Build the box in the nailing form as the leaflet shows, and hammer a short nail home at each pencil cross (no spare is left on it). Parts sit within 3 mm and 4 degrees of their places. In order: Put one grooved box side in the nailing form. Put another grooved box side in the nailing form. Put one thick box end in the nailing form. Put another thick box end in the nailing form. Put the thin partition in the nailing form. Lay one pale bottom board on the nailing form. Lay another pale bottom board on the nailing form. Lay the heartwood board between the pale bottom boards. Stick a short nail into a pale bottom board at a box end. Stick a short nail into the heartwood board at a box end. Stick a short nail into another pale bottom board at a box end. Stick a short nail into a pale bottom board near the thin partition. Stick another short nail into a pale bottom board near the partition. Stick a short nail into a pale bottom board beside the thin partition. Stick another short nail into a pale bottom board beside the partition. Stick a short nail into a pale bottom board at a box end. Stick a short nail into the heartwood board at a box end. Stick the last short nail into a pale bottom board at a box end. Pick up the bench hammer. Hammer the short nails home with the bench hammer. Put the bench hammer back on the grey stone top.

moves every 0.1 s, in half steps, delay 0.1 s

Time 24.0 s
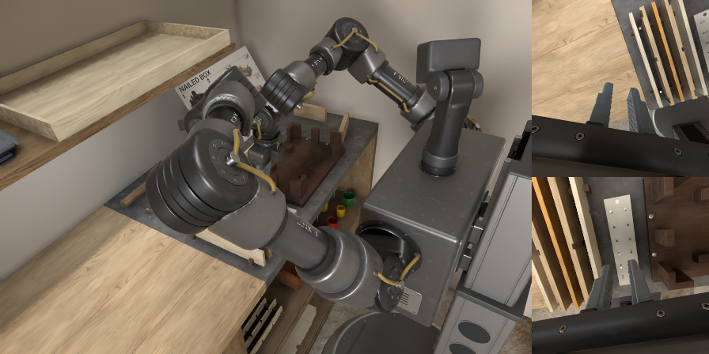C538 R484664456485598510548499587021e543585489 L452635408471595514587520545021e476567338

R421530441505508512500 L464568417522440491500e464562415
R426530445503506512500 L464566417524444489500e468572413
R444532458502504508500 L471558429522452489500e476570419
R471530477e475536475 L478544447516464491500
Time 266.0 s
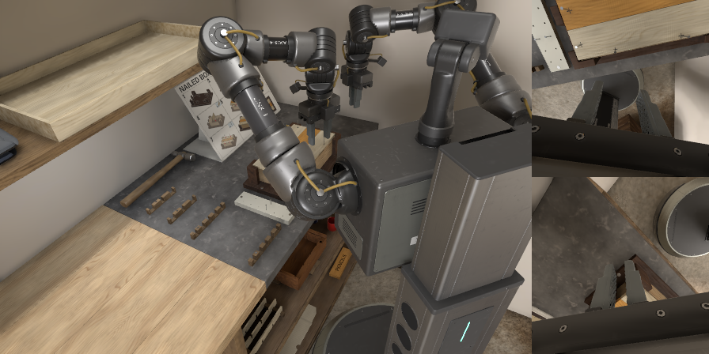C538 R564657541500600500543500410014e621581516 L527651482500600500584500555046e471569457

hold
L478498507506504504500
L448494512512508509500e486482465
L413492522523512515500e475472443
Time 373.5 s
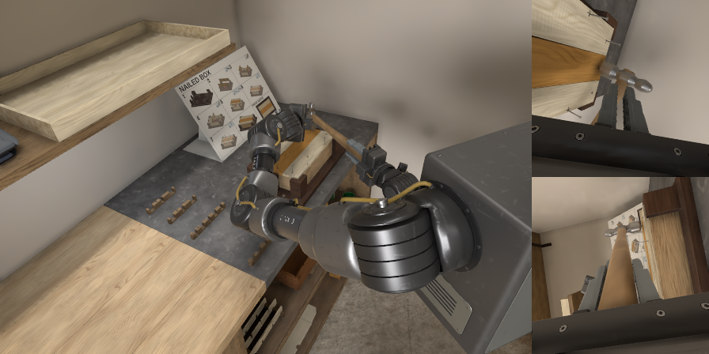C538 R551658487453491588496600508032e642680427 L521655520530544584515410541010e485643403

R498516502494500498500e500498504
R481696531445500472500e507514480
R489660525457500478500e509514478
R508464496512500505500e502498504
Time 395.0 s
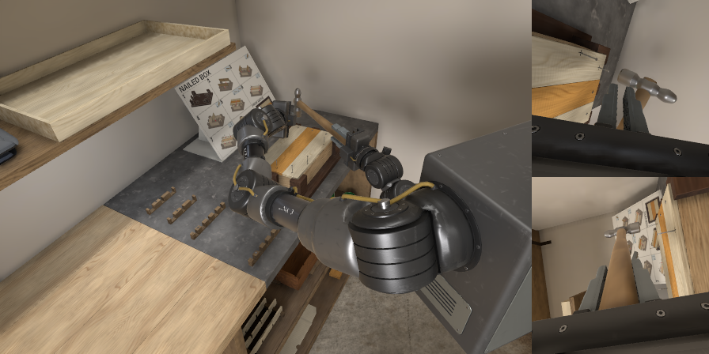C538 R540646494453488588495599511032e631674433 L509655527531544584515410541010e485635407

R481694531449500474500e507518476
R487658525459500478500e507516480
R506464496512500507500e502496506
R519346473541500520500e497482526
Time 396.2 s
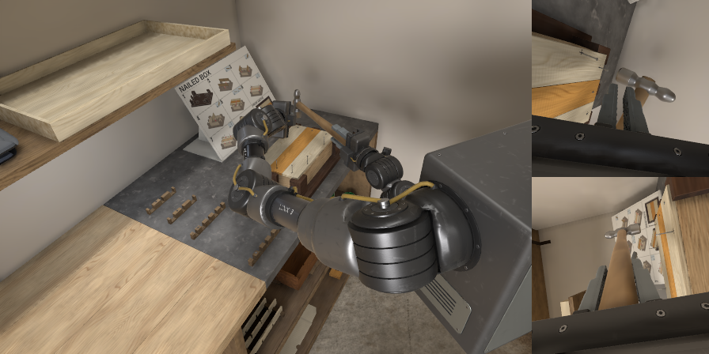C538 R540652495453494588498600506032e632674433 L509655527531544584515410541010e485635407

R481696531447500472500e505520474
R487658525457500478500e505518478
R506466496510500506500e500496506
R519346471541500520500e497482524
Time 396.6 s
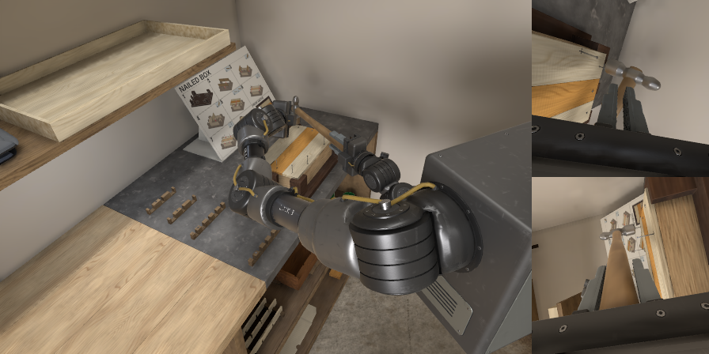C538 R539659496453498588499600502033e632675432 L509655527531544584515410541010e485635407

R517328471547500526500e491478528
R498516502498500500500e500502498
R479696531447500472500e505522472
R487658527459502478500e507518476
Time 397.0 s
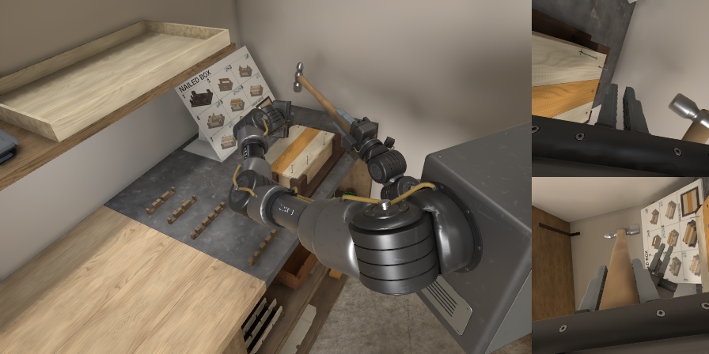C538 R541639492454479586490598519032e631672435 L509655526531544584515410541010e485635407

R506466496512500507500e502496504
R519346471541500520500e499482524
R517330471547500526500e493478528
R498516502500500500500e500502498
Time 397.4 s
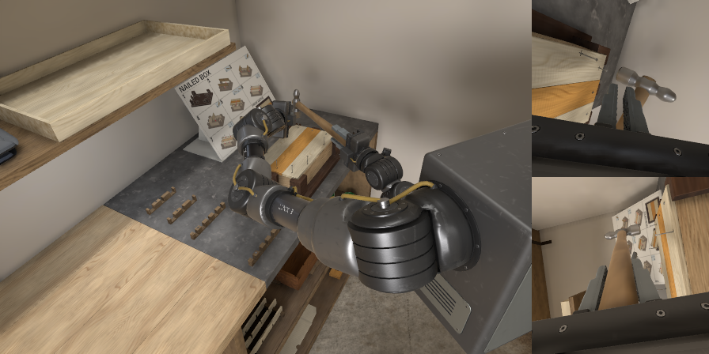C538 R540647494453488587495599511032e632673434 L509655527531544584515410541010e485635407

R481696533447500472500e505522472 L500498498
R489656525457500478500e507520476
R506466494512500507500e500498504
R517346471541500520500e497482524
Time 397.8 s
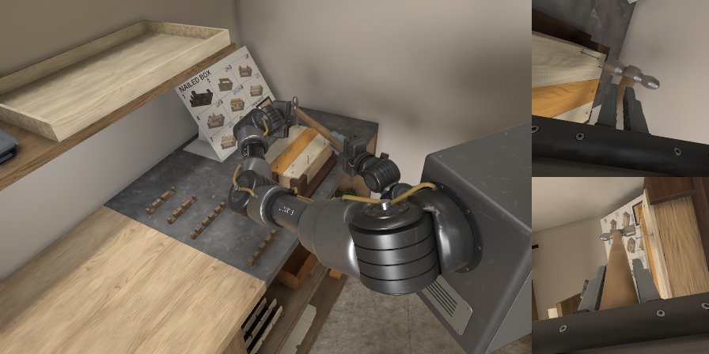C538 R539660496453498588499600502033e632675432 L509655527531544584515410541010e485635407

R519304467553500528500e490472534
R513364475541500522500
R508438490
hold
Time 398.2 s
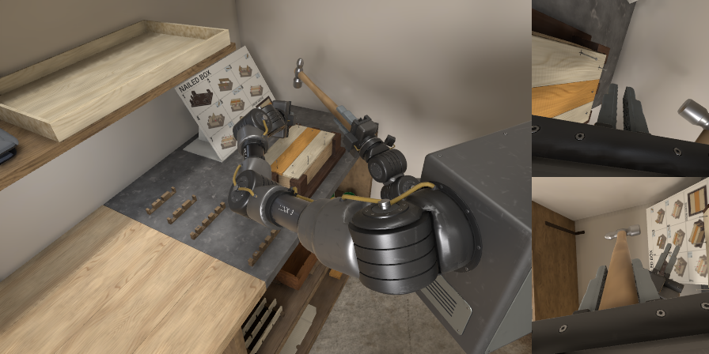C538 R542632491455470584487595527032e631671437 L509655526531544584515410541010e485635407

hold
hold
R502492498506502504500
R500518502498504500500
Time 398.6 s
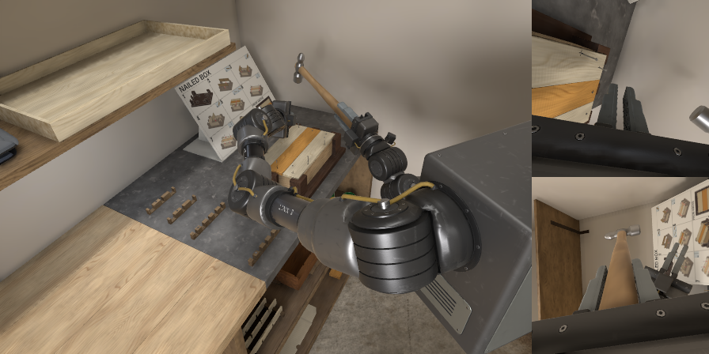C538 R542631491455470584486595527032e631671437 L509655527531544584515410541010e485635407

R485644525461504482500
R472756541430502465500e500532454
R485668525457502478500e505518474
R506472494512502507500e502496508
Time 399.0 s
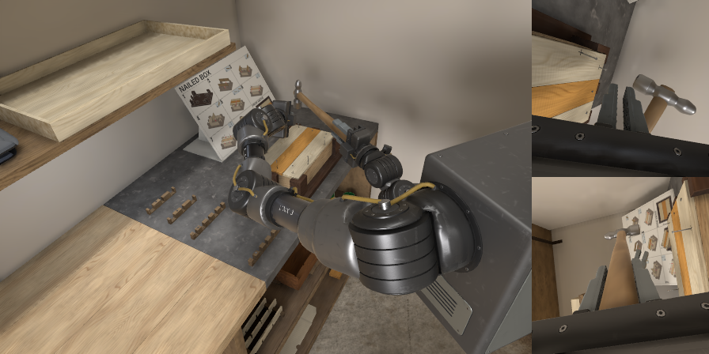C538 R539655495455496589498600503032e630674432 L509655526531544584515410541010e485635407

R519358475537500518500
R517344475543500522500
R496520502500500498500
R479700527447500472500e501520470
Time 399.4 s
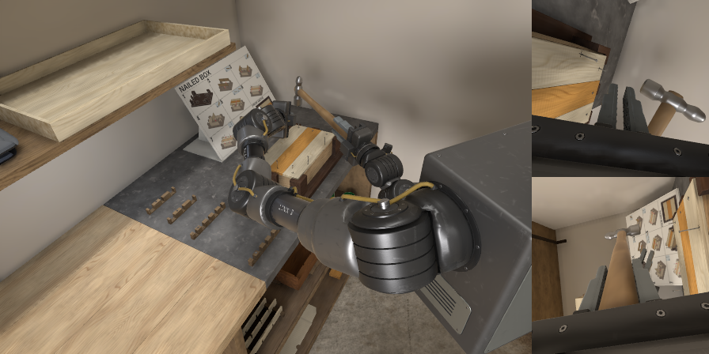C538 R541641493456480588491598517032e630673434 L509655527531544584515410541010e485635407

R485658523457500478500e505514480
R506468496510500506500e502494510
R519350475535500516500e501482526
R519336475539500520500e495478528
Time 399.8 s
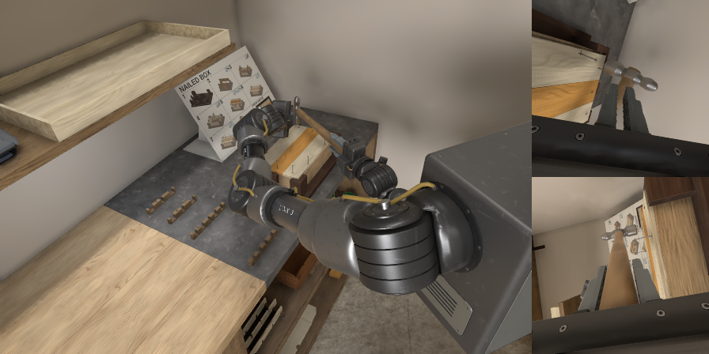C538 R539659496455494589498600506032e631675431 L509655527531544584515410541010e485635407

R496516502492500496500e498500498
R479698529445500472500e501520472
R487658523457500478500
R506462496512500507500
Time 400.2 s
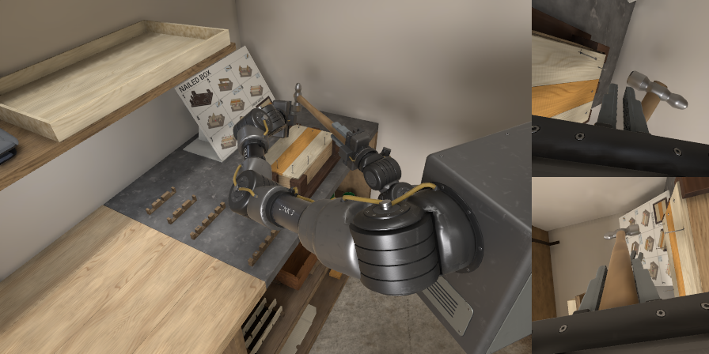C538 R539658495455498589499600502032e630674432 L509654526531544584515410541010e485635407

R519350475537500518500
R517338473539500520500e493478530
R496518502492500496500e498498502
R477696529443500471500e501516474
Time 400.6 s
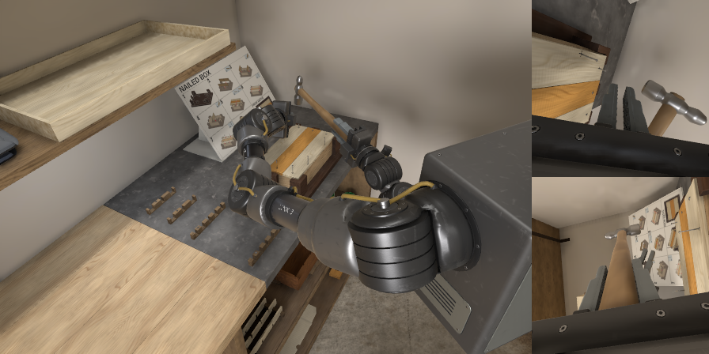C538 R541646494456482588492598516032e630673434 L509655527531544584515410541010e485635407

R487658525457500478500e503518476
R506466496510500506500e502496506
R521350475537500518500e501484526
R519338473539500520500e493478530
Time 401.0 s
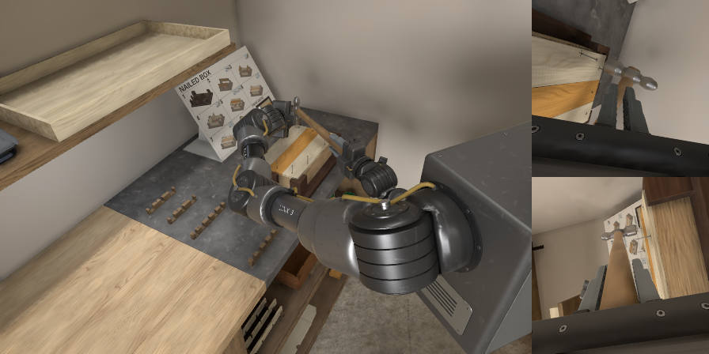C538 R539659496455494589498600505032e631675432 L509655527531544584515410541010e485635407

R498516502494500496500e498500498
R477698529445500470500e501520470
R485656523457500478500e503518476
R506462494512500507500e502496506
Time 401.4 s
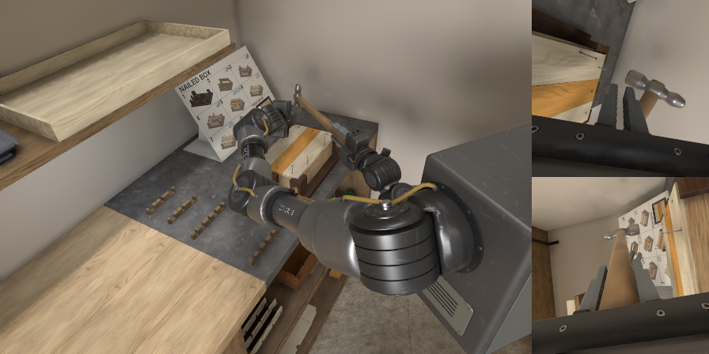C538 R539658495455498589500600502032e630674432 L509654526531544584515410541010e485635407

R521350473535500518500e499482526
R519338473539500520500e493478528
R498514502494500498500e498500498
R477698529445500472500e499520472
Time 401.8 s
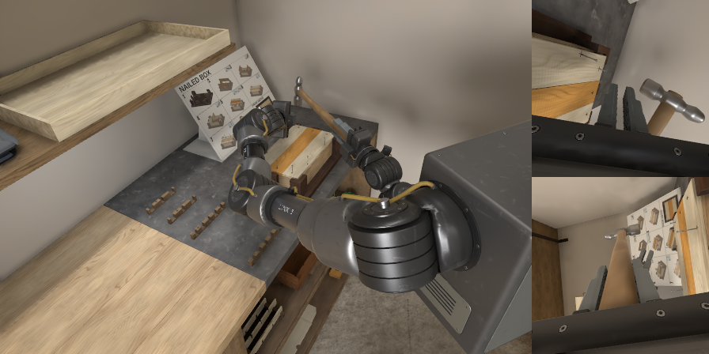C538 R541642493456479587491598518032e630672435 L509655527531544584515410541010e485635407

R485660523457502478500
R506466496510500506500
R521346473537500518500
R524304463551500528500e495474532
